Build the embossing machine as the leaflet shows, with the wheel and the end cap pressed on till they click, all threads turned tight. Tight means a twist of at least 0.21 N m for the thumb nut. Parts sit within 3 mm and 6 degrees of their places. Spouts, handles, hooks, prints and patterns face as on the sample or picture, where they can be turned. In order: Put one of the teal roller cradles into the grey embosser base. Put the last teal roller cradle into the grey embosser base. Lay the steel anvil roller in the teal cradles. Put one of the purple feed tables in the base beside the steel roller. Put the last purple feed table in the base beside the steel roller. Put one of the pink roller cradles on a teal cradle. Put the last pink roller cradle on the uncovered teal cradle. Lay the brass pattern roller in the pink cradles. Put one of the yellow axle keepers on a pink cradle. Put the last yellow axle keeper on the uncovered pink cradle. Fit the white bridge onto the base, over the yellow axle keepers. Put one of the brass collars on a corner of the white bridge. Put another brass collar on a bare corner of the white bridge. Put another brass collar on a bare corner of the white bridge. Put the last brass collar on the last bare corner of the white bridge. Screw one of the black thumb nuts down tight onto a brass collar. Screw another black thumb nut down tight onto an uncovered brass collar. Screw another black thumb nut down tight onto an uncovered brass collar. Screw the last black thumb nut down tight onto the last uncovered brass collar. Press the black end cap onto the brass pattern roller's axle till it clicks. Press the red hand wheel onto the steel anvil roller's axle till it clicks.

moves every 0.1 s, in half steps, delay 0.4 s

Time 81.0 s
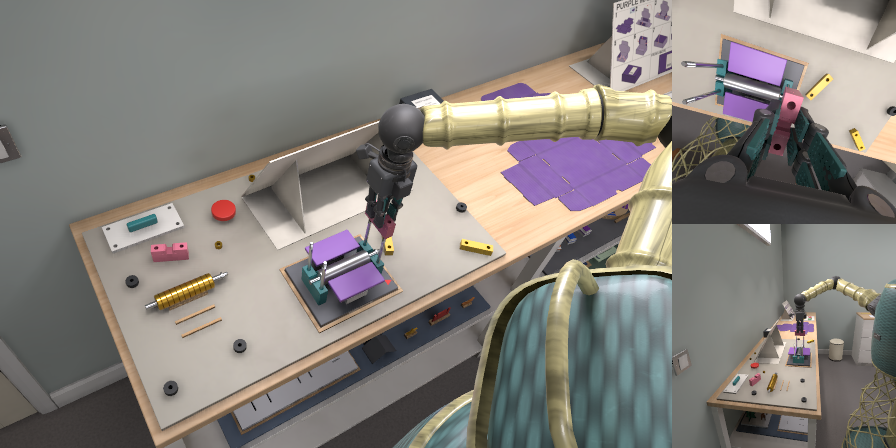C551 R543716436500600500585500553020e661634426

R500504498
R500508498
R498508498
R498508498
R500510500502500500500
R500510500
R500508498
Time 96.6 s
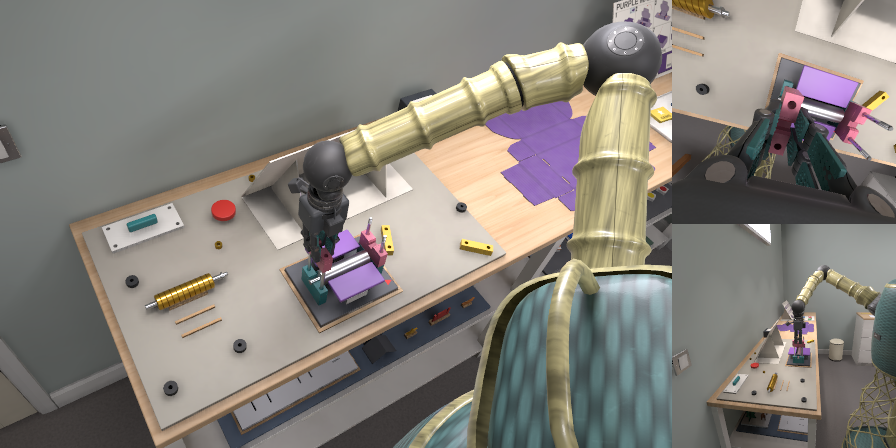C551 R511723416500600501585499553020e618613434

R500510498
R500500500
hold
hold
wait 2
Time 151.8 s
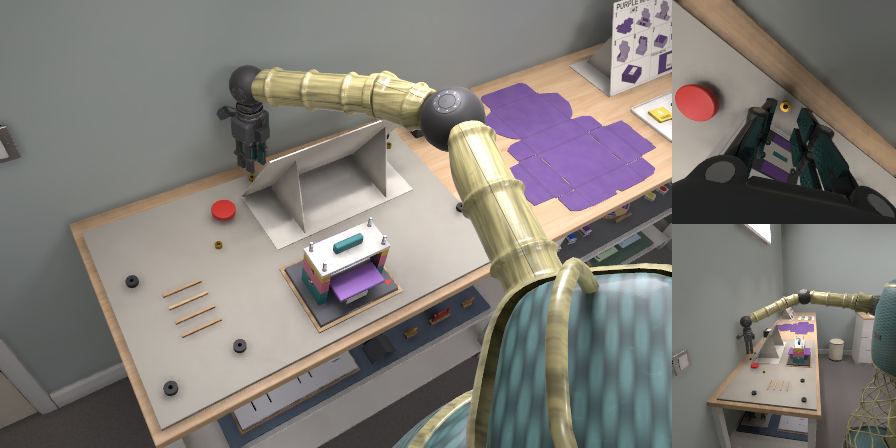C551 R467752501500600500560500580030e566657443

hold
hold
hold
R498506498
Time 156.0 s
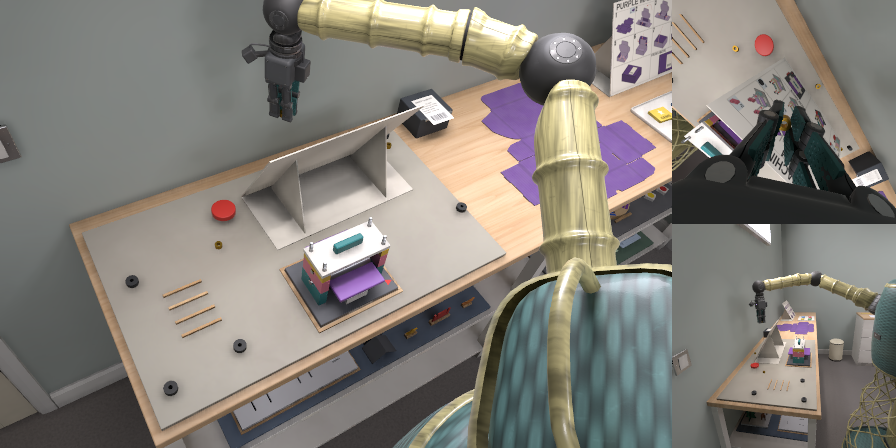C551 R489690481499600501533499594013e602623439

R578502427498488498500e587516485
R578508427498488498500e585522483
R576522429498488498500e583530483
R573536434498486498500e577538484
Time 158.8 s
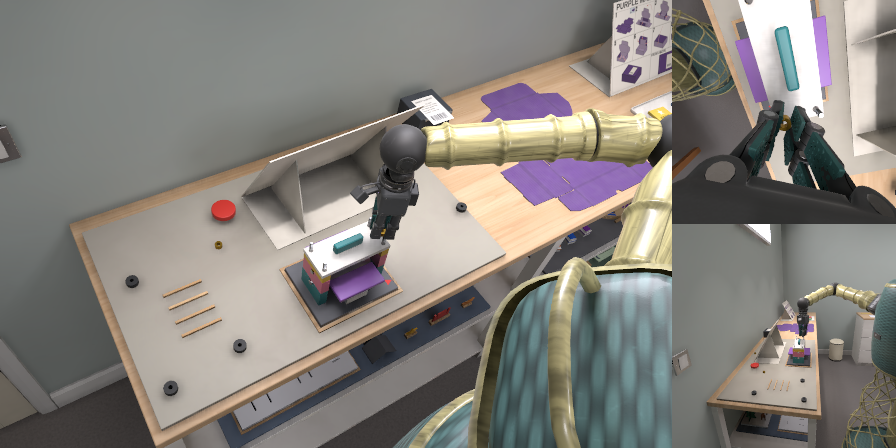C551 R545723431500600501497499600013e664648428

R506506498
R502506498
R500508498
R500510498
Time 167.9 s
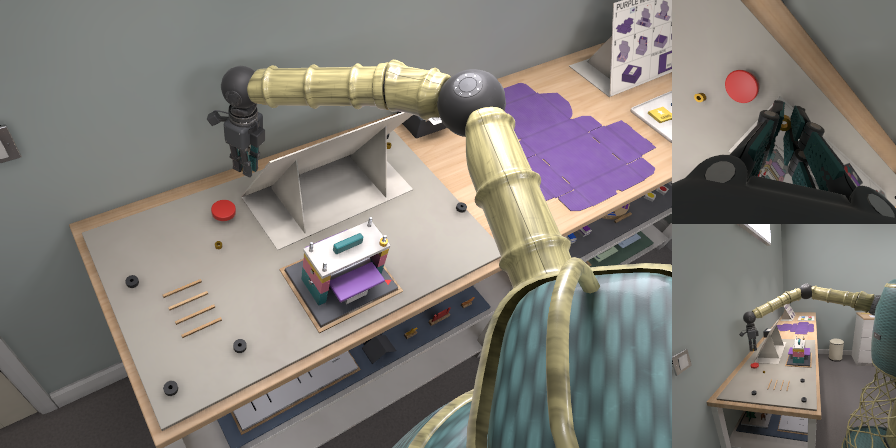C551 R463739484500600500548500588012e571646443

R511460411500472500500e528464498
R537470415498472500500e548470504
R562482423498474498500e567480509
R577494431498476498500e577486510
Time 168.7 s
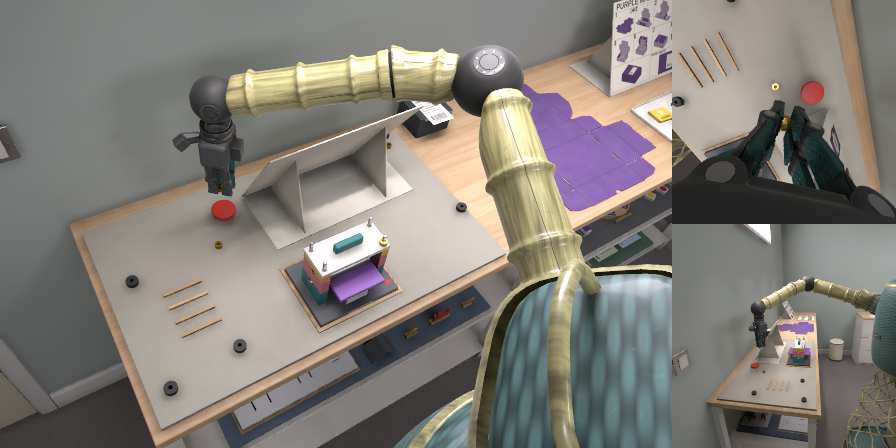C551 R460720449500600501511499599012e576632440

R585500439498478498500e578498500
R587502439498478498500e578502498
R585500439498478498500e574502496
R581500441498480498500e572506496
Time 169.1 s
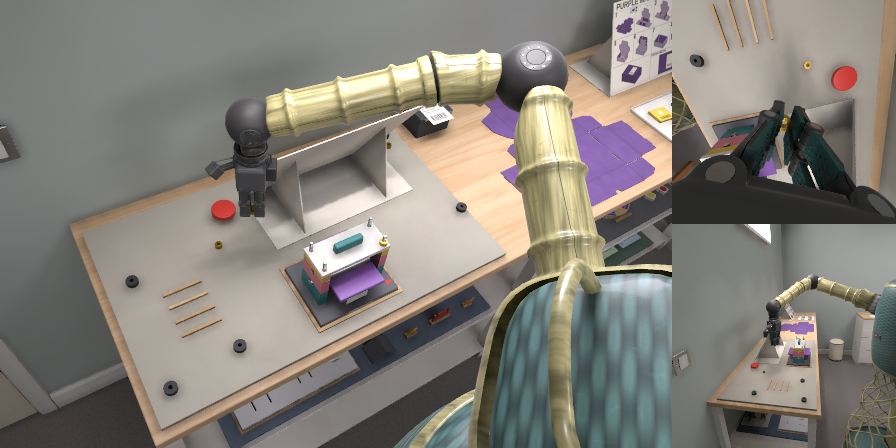C551 R478720435500600501493499600012e594630442

R572500448500482498500e564506495
R562502455500484498500e558508495
R547506464498488498500
R534510475498492500500
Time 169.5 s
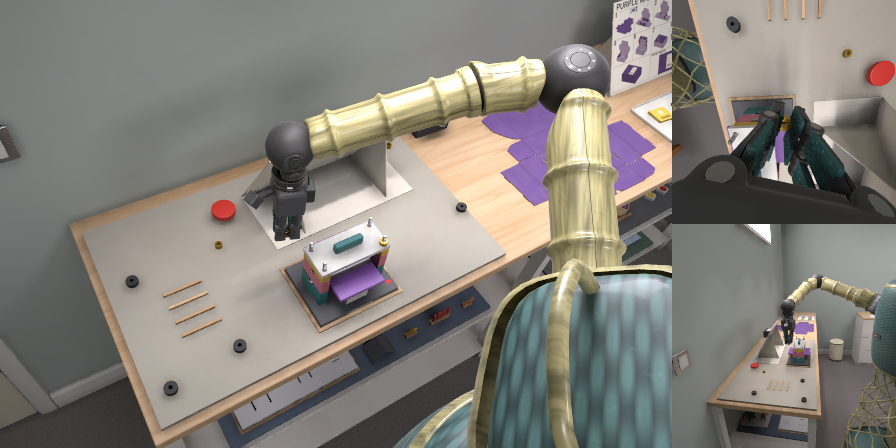C551 R497720422500600500476500597012e611629441

R519514486
R506514496
R500510500500500498500
hold
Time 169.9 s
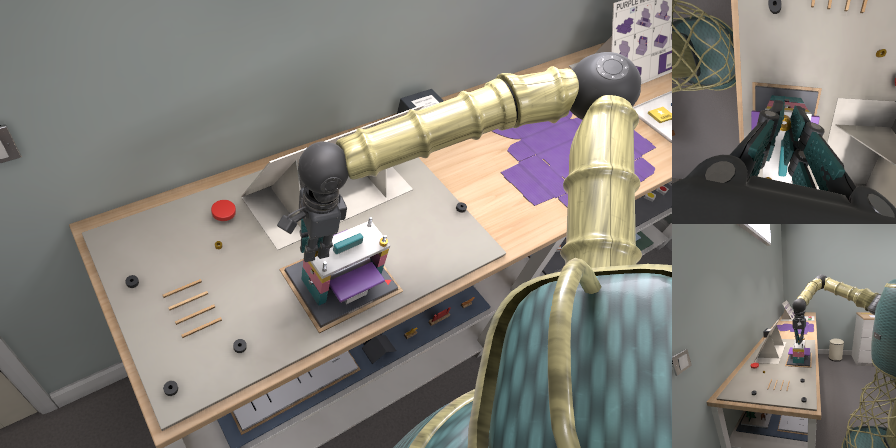C551 R510720412500600500464500593012e623631440

hold
R500498498
hold
hold
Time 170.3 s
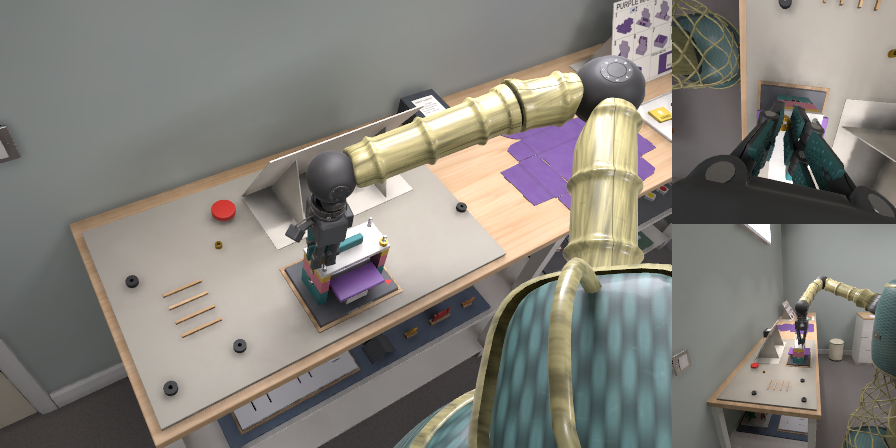C551 R513723410500600500463500593012e624632440

hold
hold
hold
hold
hold
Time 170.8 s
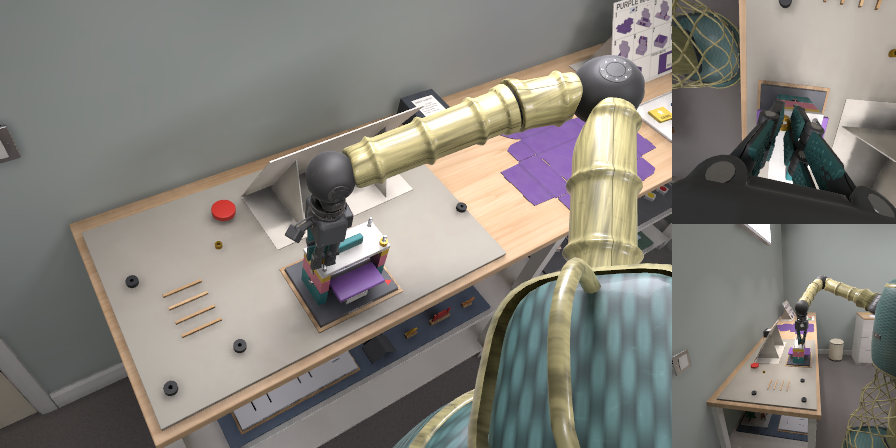C551 R513723410500600500463500593012e624632440

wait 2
R502500500
R504500500
R508502499
R508502499
R508504499
R506506500
R504508500
R502508500
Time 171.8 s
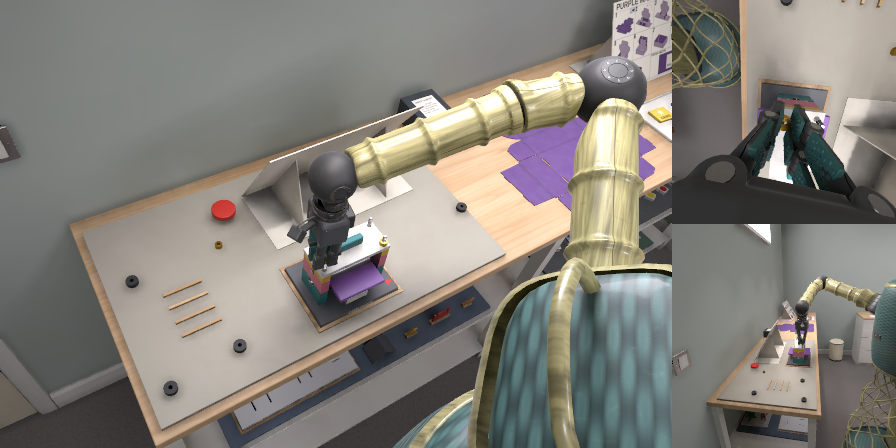C551 R514723410500600500463500593012e625632440

R500510500
R500510500
R500510498
R500510498
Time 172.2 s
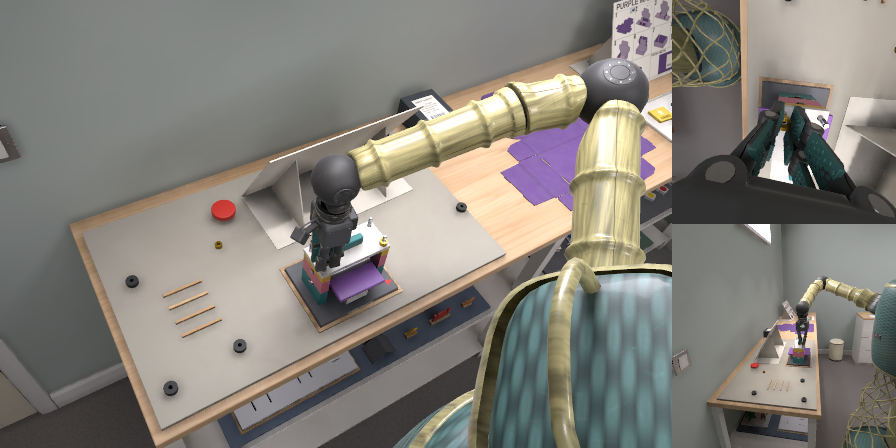C551 R515725410500600500463500593012e627633440

R498510498e500512504
R498510500e502512504
R500510500
R500508500
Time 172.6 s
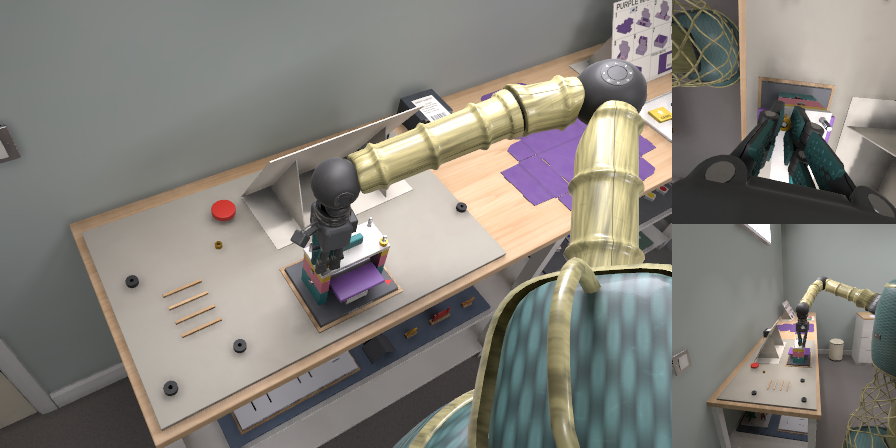C551 R515727410500600500463500593012e626633440

R500508498
R500508498
R500506498
hold
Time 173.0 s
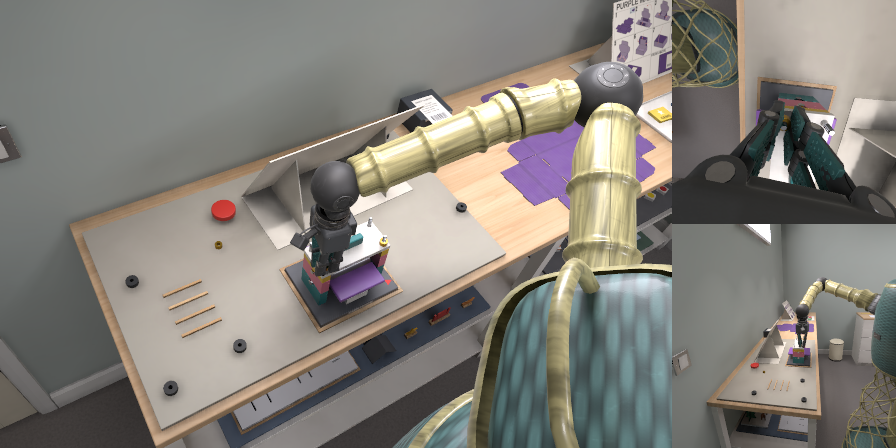C551 R515730411500600500463500593012e626635440

hold
hold
R500500500500500500511
hold
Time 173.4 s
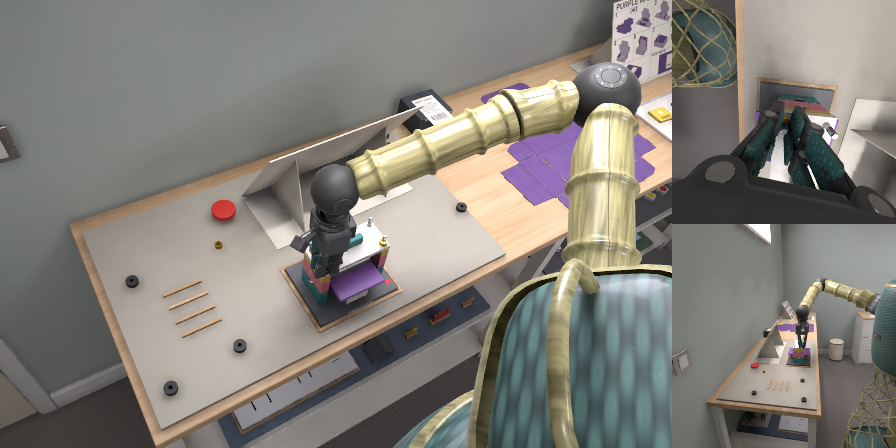C551 R515731410500600500463500593012e625636441

hold
hold
R498494498
R498484498
R500468502500502500500
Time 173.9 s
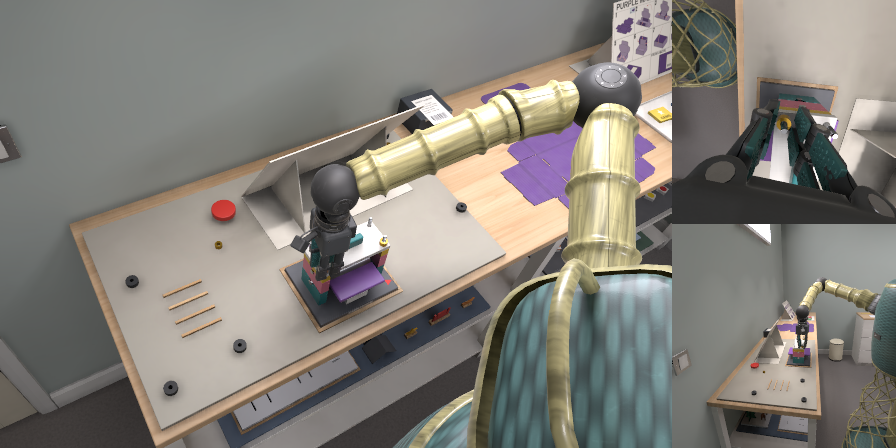C551 R515731411500600500463500593023e626636441

R505450510500506500500
R510438521498512500500e533488489
R517434537498518500500e543494486
R530450550498522498500e553500486
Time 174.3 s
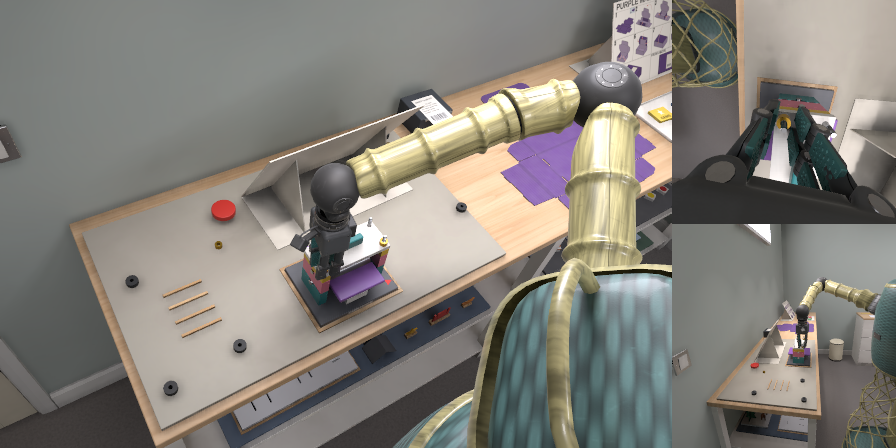C551 R515730410500600500463500593023e626635440

R543476561496526498500e561514485
R556498568496528498500e569528484
R564510573496528498500e575536482
R569514577498528498500e575540480
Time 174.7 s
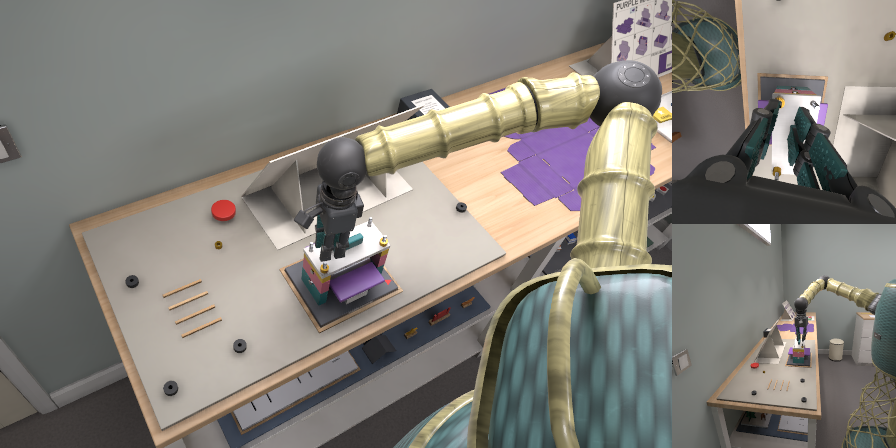C551 R518717415500600499471501596023e633632438

R569516579498530500500
R569514577498530500500
R571514576498530498500
R569514577498530498500
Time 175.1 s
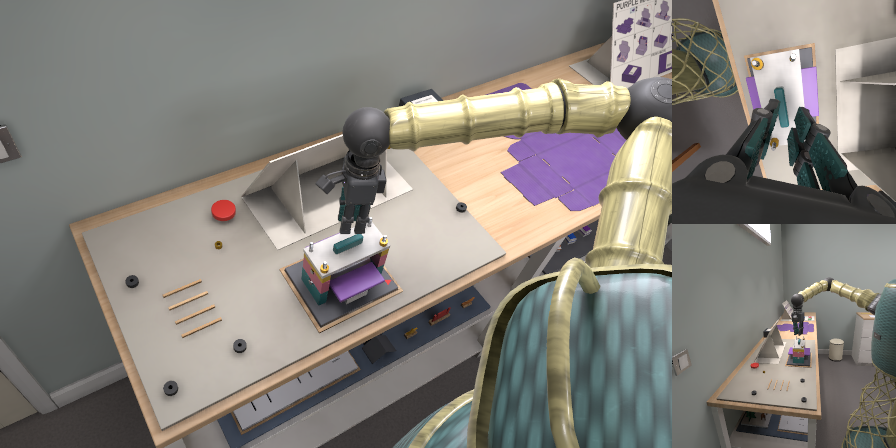C551 R529715430500600496491504599023e648638434

R569514577496528500500
R569514579498528500500e544538478
R569514579498530500500e537536481
R569514577498530500500
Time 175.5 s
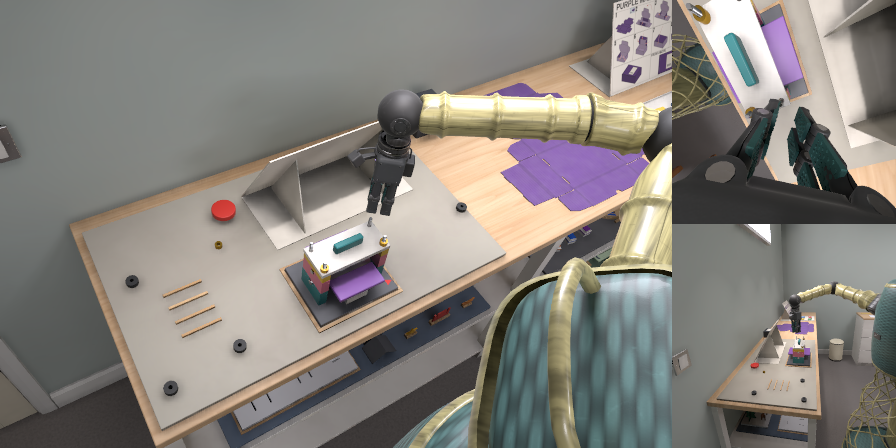C551 R545718447498600493514507599023e663646429

R567514577498528500500
R567514577498528500500
R569514579498530500500
R567514579498530500500
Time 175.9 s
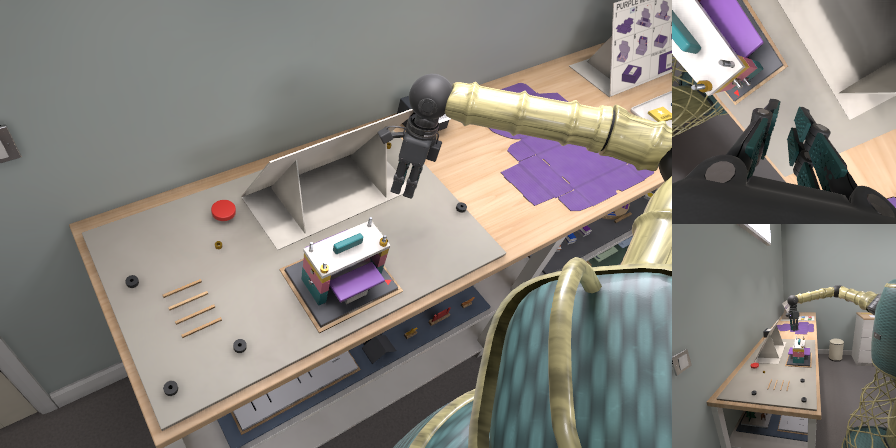C551 R560722465496599490535511593023e673654424

R565514579498530502500
R555516584500532502500
R541522589500534502500
R520526595498534502500e462490527
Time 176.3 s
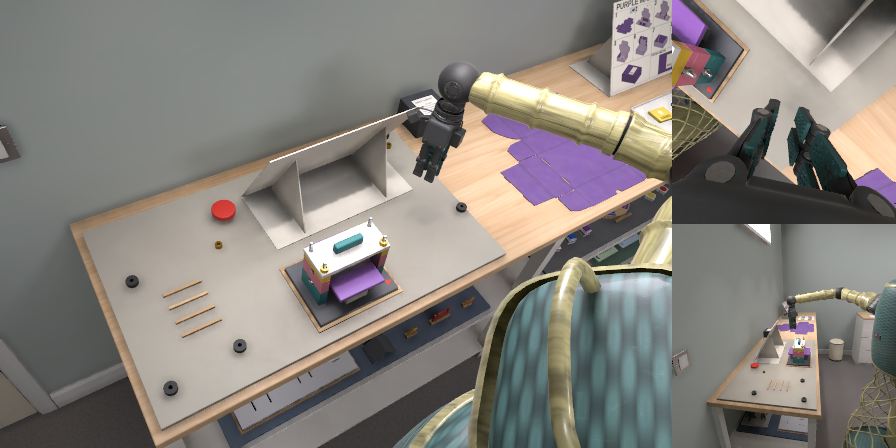C551 R575725482492599489555514582023e678658420

R498528596498534502500e443486539
R476530594500534502500e426478546
R457530588502532502500e414478549
R445528583502530502500e406490550
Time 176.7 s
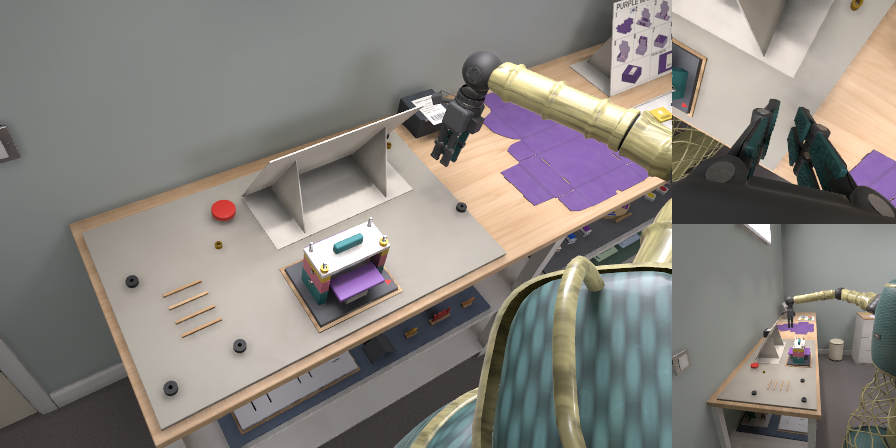C551 R588729501487599489573517566023e678659421

R436528580502530502500
R432530574502528502500
R431530566502526502500
R430532548502520502500
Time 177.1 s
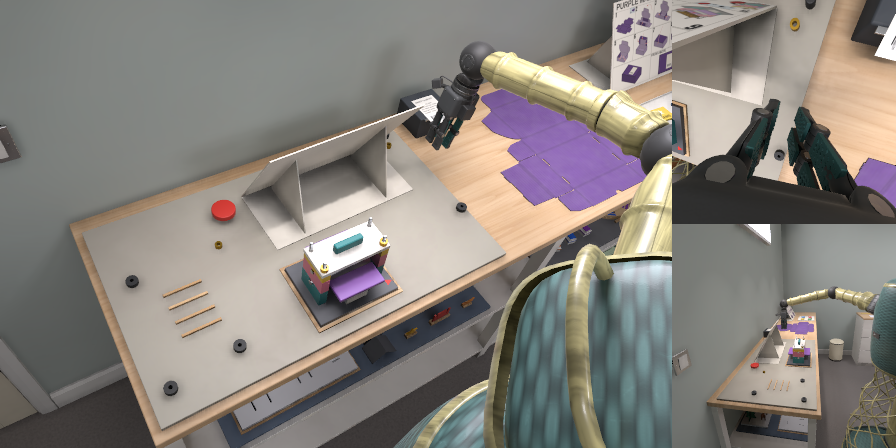C551 R586737523482598490587520545023e662654430

R428538526504512502500
R434540507
R450538498502502500500e453546514
R469534494
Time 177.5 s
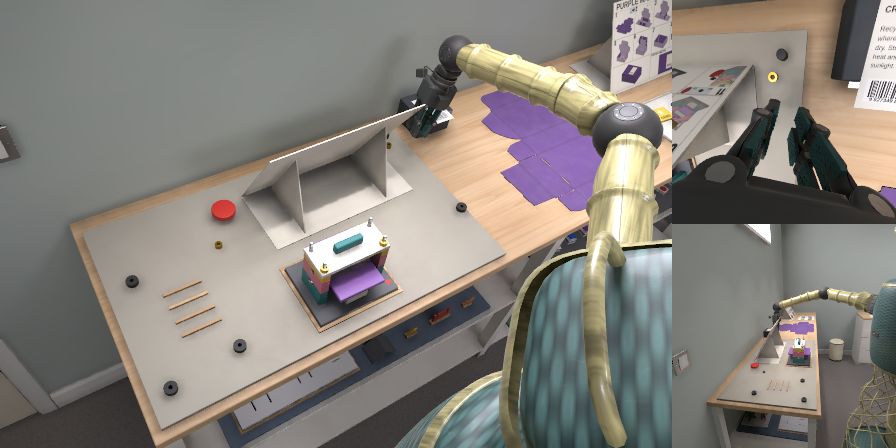C551 R575745541479597493594522526023e641654440

R488526495
R498514498
hold
R504506502
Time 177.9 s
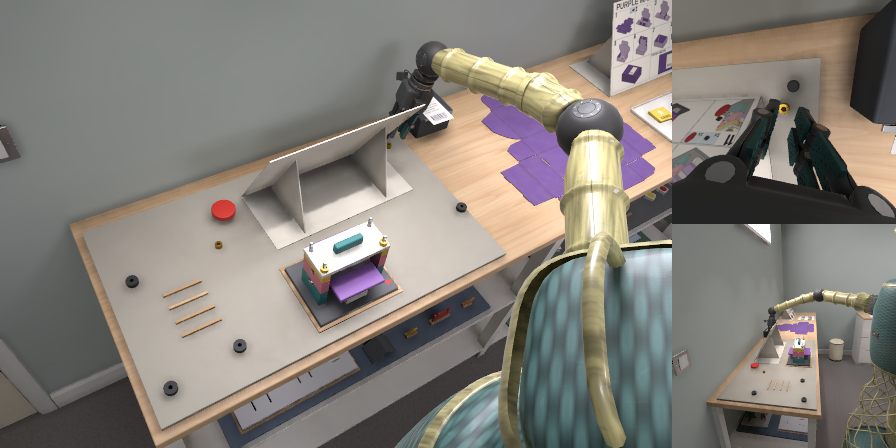C551 R563753545478597495595523520023e628658444

hold
hold
hold
hold
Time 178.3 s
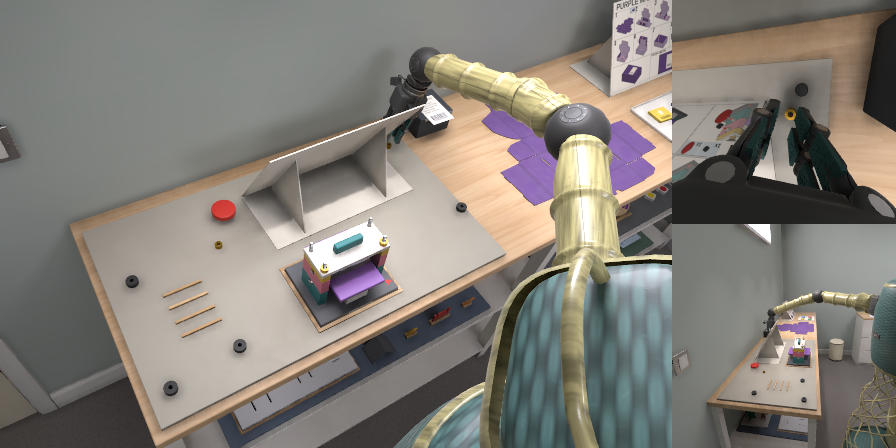C551 R560756544478597495595522520023e626661445

R498498498
R496496496
hold
hold
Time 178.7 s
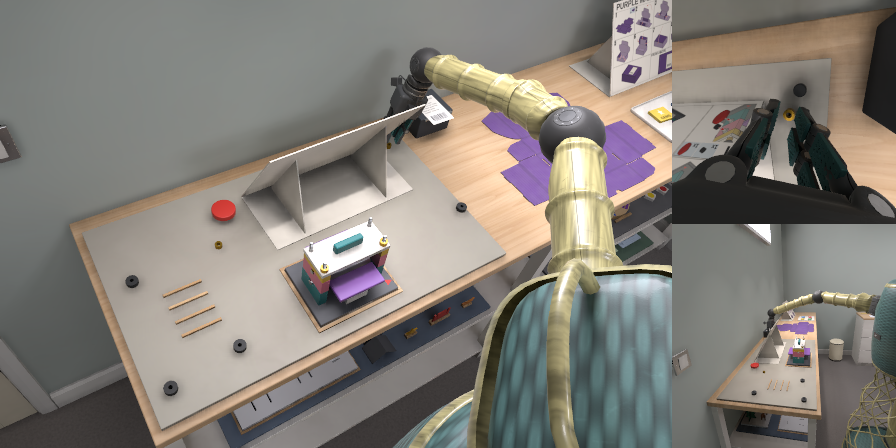C551 R561757545478597495595523520023e625663445

R495504492
R495512492
R496522494
R496528496
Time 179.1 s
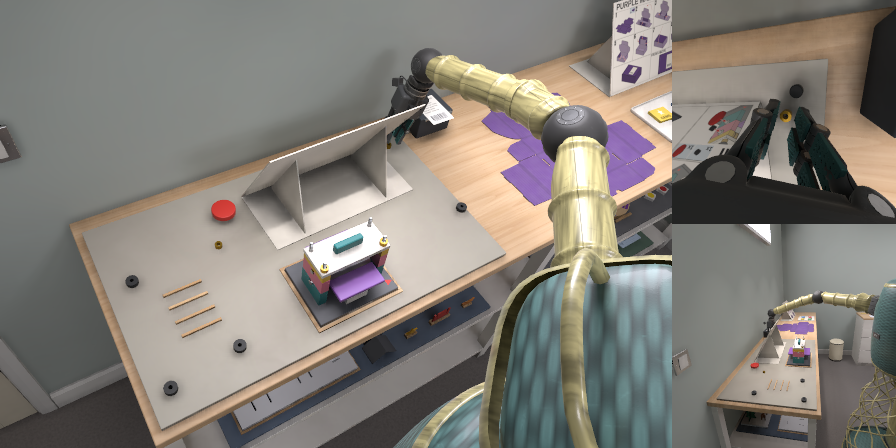C551 R561757545478597495595523520023e625662445

R498526496
R500516498
R502512500
hold
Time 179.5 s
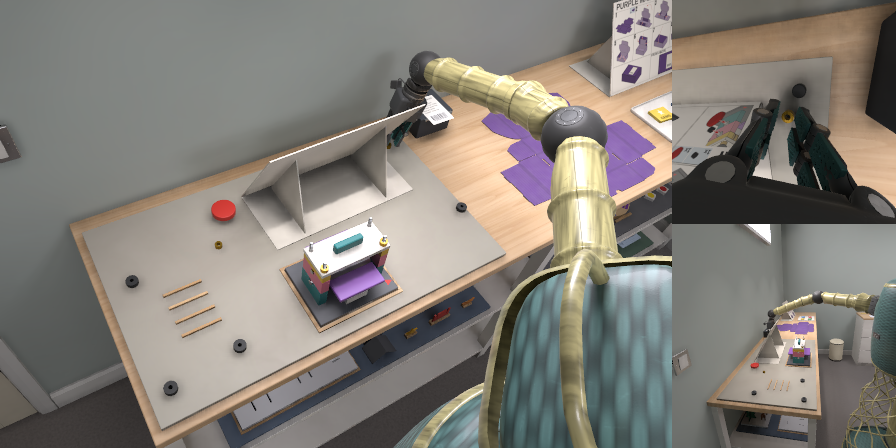C551 R561760544478597495595523520023e625663445

R502512502500498500477
hold
R496508498
hold
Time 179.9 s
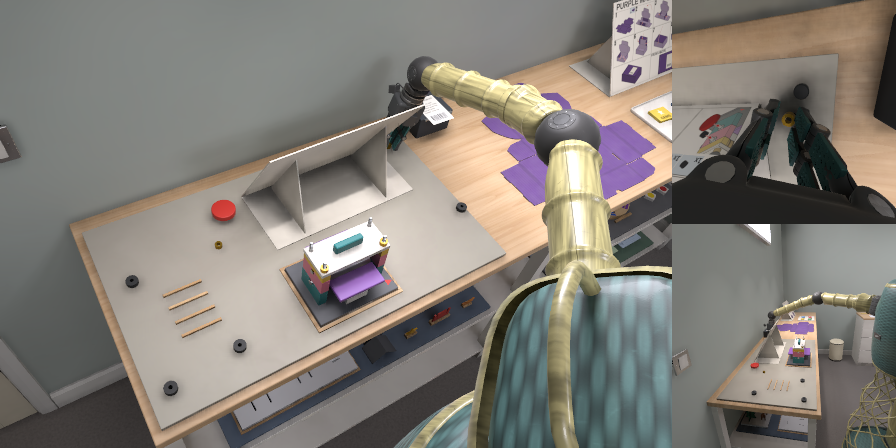C551 R560762544478597496595523520023e623665445

hold
hold
R498500496
R498490496
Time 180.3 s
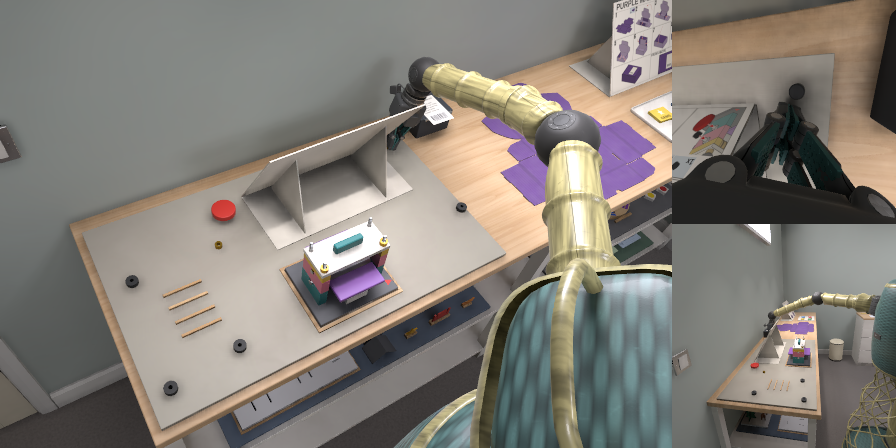C551 R561763544478597496595523521000e623665445

R507474487500496500500
R524454476500490500500
R541436462500484500500e571468482
R552428452500478498500e584466475
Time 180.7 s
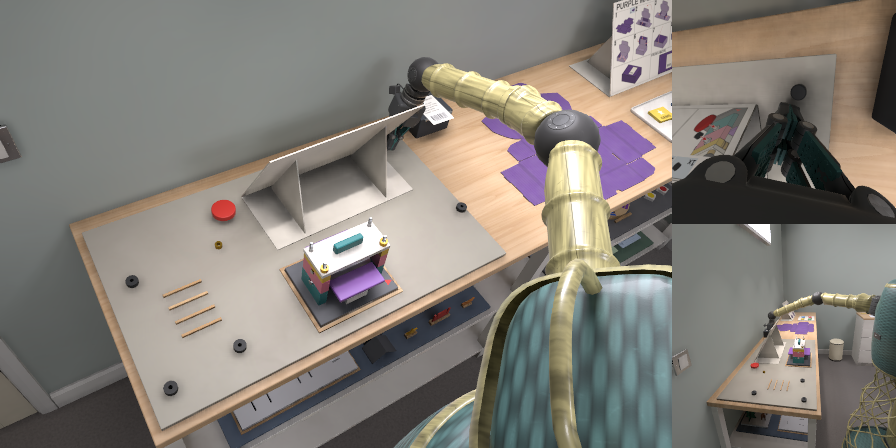C551 R561763544478597496595522521000e624665445

R556424445500474498500e590466469
R558422445500474498500e589472465
R558420443500474498500e587482463
R555418441500474498500
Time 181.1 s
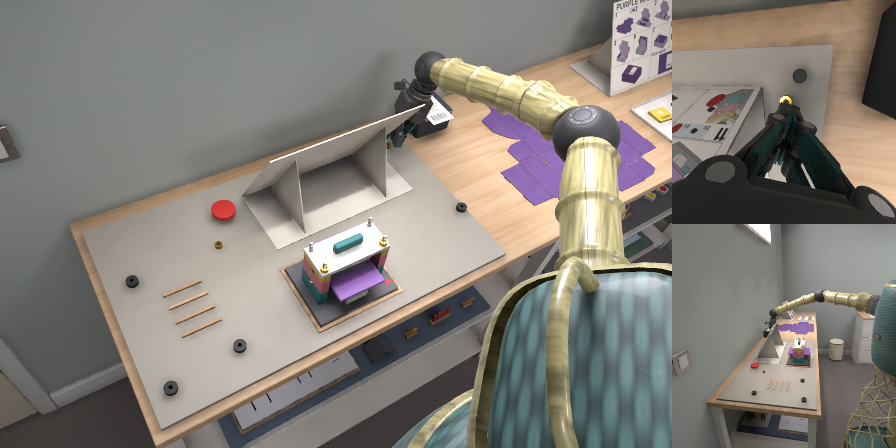C551 R565755540479598494593522528000e633660443

R547422434500472496500
R532428421500468496500
R509438411500466496500
R482452401500466496500
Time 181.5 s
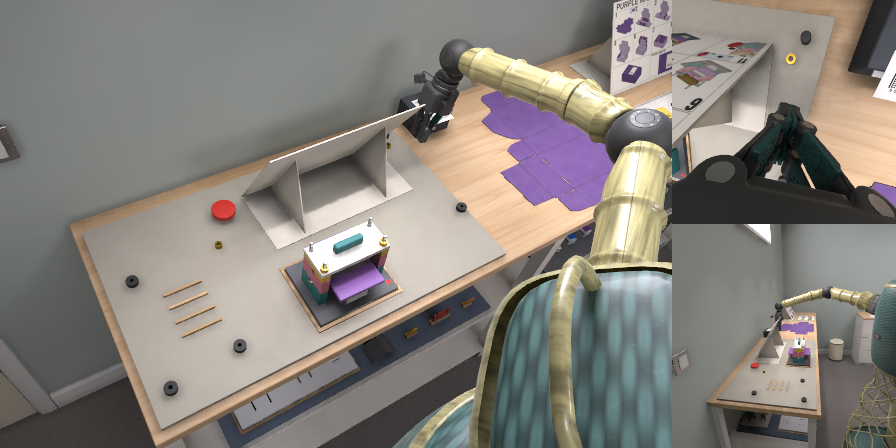C551 R578738528481598492587520545000e653654435

R455468397500468496500
R436482401500470498500e511506493
R428490402500472498500e498504502
R424496404500472498500e494502504
